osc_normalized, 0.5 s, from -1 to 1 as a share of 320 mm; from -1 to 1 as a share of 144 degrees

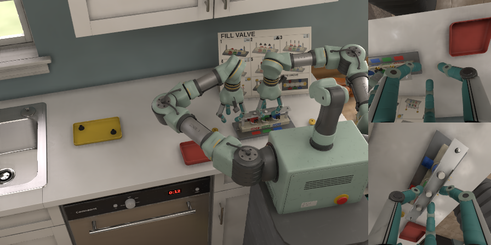R 465 3 100, 0 0 -100, -100 -7 0, 37, tips 0 -23 149, 22 17 147, -22 17 146. L 424 168 134, 0 0 -100, -45 89 0, 40, tips 0 28 146, 24 -14 147, -24 -14 147. Base. Camera -803 542 1312, 72 -11 -69, -17 -99 -2

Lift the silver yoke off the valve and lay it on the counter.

[0.064, -0.013, 0.081, 0.000, 0.000, 0.000, 0.70, 0.000, 0.000, 0.000, 0.000, 0.000, 0.000, 0.000, 0.000, 0.000, 0.000, 0.000, 0.000, 0.000, 0.000, 0.000, 0.44, 0.000, 0.000, 0.000, 0.000, 0.000, 0.000, 0.000, 0.000, 0.000, 0.000, 0.000, 0.000]
